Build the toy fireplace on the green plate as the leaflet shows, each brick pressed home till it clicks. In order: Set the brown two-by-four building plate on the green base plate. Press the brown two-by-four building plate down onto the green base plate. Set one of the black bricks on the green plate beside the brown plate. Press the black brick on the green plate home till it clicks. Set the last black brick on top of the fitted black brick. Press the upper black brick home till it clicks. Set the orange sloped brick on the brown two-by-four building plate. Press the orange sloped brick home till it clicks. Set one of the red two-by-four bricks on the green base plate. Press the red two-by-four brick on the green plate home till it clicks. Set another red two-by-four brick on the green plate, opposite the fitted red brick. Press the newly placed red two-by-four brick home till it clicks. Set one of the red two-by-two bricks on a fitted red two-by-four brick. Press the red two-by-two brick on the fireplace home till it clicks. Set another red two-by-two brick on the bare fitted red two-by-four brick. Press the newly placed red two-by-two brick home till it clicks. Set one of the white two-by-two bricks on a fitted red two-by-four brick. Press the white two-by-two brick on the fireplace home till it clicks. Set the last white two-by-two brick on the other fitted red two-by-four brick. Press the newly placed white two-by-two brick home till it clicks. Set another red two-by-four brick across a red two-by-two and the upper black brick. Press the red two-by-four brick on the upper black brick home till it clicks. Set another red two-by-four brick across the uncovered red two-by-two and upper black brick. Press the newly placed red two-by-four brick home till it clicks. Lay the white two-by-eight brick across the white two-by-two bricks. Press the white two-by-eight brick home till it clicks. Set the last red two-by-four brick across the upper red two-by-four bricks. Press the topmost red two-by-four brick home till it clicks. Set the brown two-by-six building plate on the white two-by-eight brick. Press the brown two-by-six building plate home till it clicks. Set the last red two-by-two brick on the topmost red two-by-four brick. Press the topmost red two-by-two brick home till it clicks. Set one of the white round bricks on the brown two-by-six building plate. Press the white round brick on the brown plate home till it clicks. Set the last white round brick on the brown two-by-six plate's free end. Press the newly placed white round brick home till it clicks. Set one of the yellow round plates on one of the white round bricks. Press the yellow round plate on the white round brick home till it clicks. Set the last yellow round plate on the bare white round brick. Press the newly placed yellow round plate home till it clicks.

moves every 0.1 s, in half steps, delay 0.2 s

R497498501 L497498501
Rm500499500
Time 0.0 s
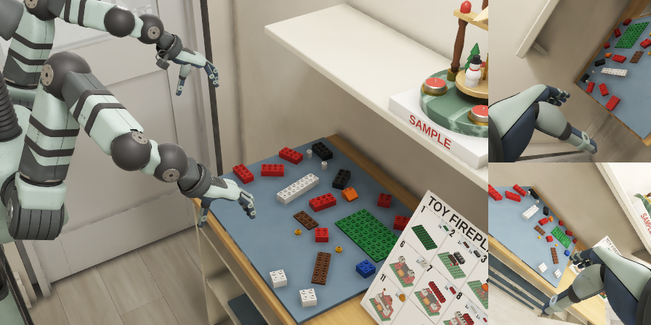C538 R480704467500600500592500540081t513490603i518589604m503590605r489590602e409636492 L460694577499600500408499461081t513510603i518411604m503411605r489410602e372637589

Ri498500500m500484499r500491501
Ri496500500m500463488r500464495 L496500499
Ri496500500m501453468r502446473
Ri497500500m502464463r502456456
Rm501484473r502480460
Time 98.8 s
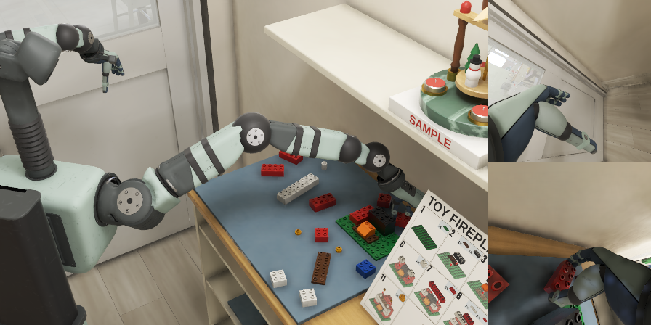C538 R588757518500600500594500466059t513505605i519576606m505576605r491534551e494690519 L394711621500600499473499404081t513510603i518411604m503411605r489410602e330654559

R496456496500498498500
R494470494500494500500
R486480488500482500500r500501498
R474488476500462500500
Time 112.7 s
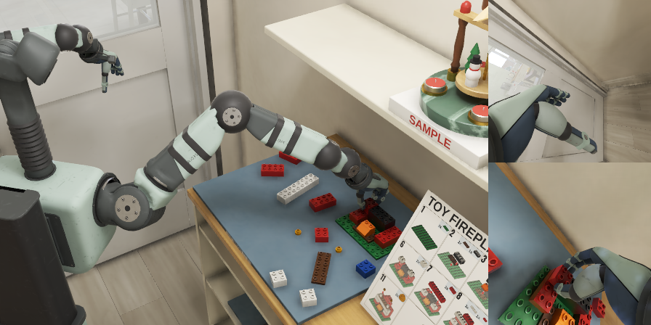C538 R566754529499600501586500550026t513520604i520558605m505559605r491535547e484672513 L394711621500600499473499404081t513510603i518411604m503411605r489410602e330654559

hold
Rt500510498i499495499m500496499
R498504498t500501500i500500501m500500501
Rt500499500i500501500m500501500
hold
Rt500500499i500501499m500501499
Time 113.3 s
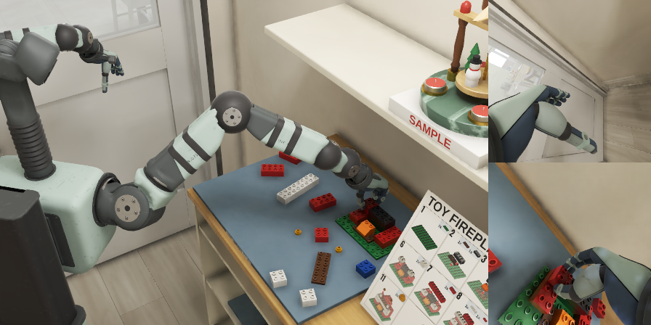C538 R566754529499600501586500550029t512518605i520559606m505559605r491535547e484672512 L394711621500600499473499404081t513510603i518411604m503411605r489410602e330654559

Rt500499500i500502500m500502500
Rt500496500i500505500m500505500
Rt500494500i500507500m500506500r500499504
Rt500496500r500498505
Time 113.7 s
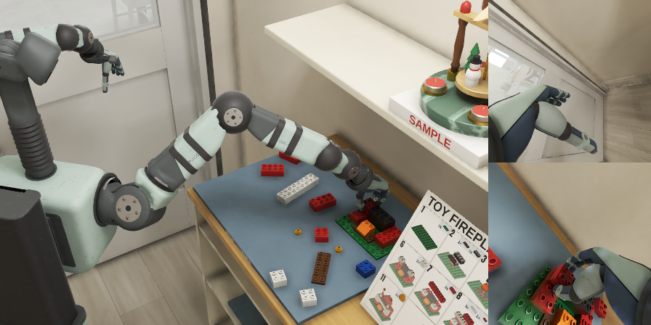C538 R566755529499600501586500550032t512516604i520561605m505561605r491535547e484672513 L394711621500600499473499404081t513510603i518411604m503411605r489410602e330654559

Ri500503500r500498505
Rr500500504
Rr500500503
R498492498
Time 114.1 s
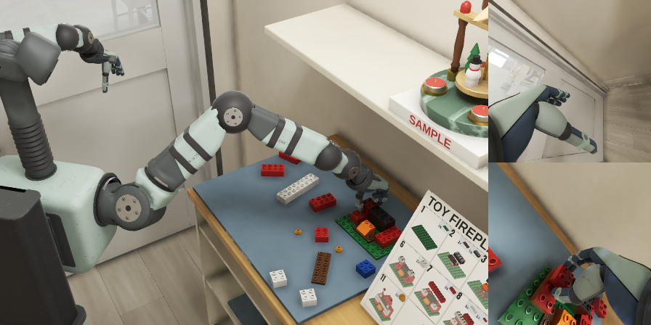C538 R566755529499600501586500550042t512512604i520567605m505566605r491533552e484672513 L394711621500600499473499404081t513510603i518411604m503411605r489410602e330654559

R498482498
R500472500r500500501
R504466504498500498500
R510474508
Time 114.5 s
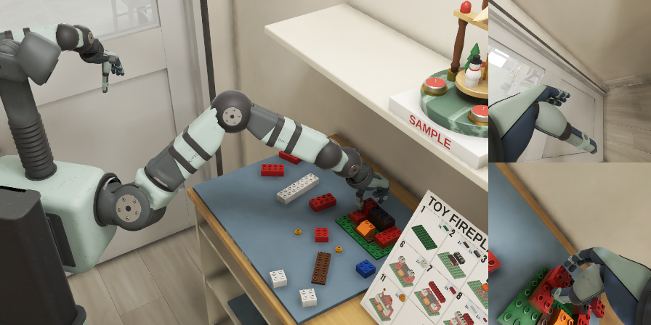C538 R566752529499600501586500550042t512512604i520567606m505566605r491534555e484671512 L394711621500600499473499404081t513510603i518411604m503411605r489410602e330654559

R520488514
R522502514
R516504510
R506506504
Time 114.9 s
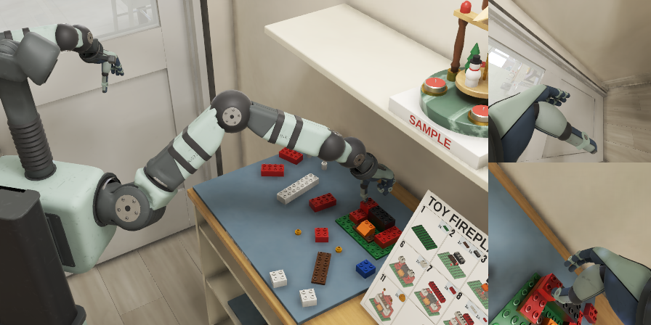C538 R569748531500600500587500550042t512512604i520567606m505566605r491534555e484672512 L394711621500600499473499404081t513510603i518411604m503411605r489410602e330654559

R500508502
R498512500
R498518498
R496522498
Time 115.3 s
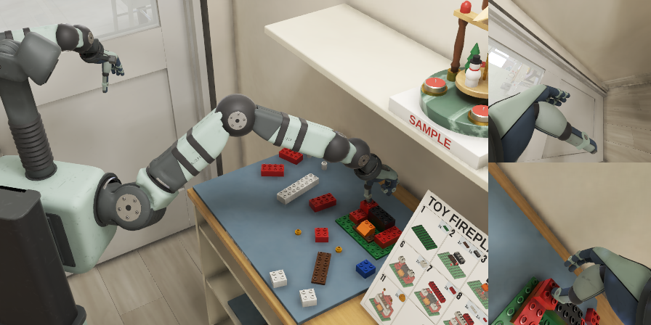C538 R571750532500600500587500550042t512512604i520567606m505566605r491534556e486674513 L394711621500600499473499404081t513510603i518411604m503411605r489410602e330654559

R498528496
R500532496
Rt502501501
R498524496
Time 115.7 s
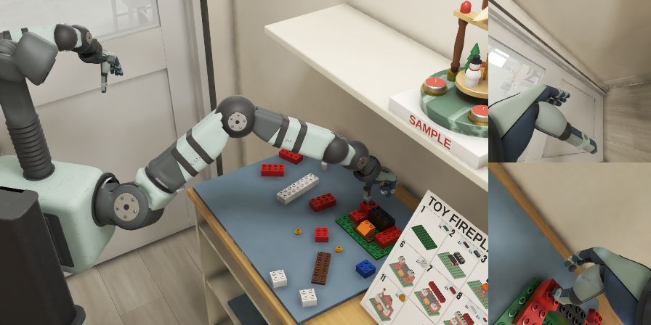C538 R571752533500600500586499550043t511511604i520567606m505566605r491534556e487675513 L393711621500600499473499404081t513510603i518411604m503411605r489410602e330654559

R498508496
R500500496t503501501
R500500496
R496500496
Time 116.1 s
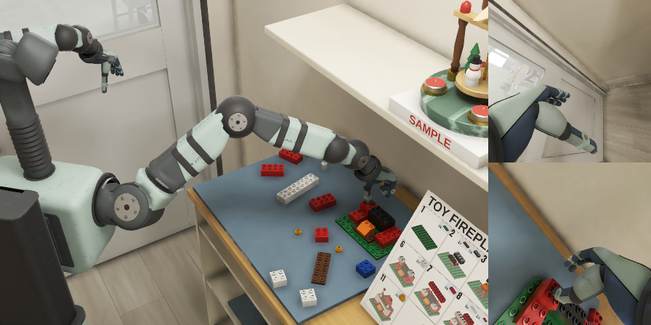C538 R571752533499600500586501550042t511512605i520567606m505566605r491534556e487676513 L394711621500600499473499404081t513510603i518411604m503411605r489410602e330654559

Rt502503500
R496500498500500498500
R498488498496500496500
R500464496486500492500
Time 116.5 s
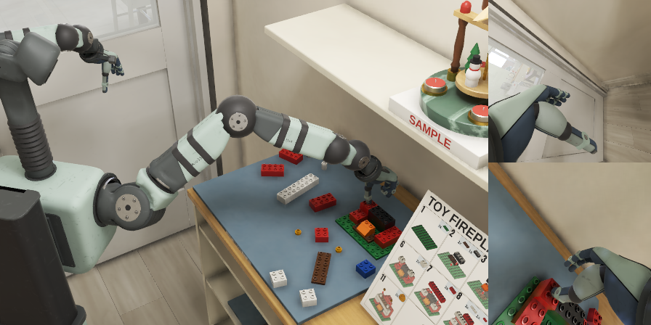C538 R571752532500600500587500550042t513512605i520567606m505566605r491534556e487675513 L394711621500600499473499404081t513510603i518411604m503411605r489410602e330654559

R508452484480502488500t499500500
R524460462480504486500t499499500
R543482434480506486500
R563504411480508488500t499499500
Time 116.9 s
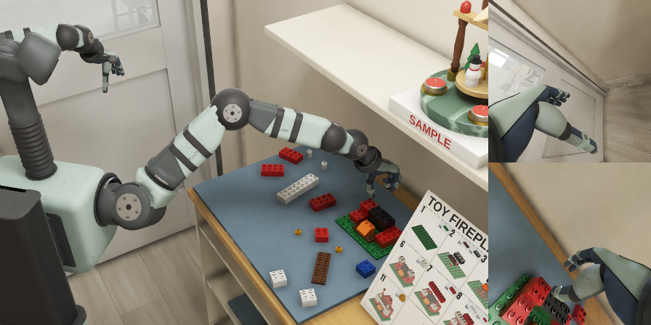C538 R573745530506599489587500549041t514513605i520567606m505566605r491534556e484673516 L394711621500600499473499404081t513510603i518411604m503411605r489410602e330654559

R571522403478510490500
R567532407478510490500
R551530424482508490500
R532522448492506494500
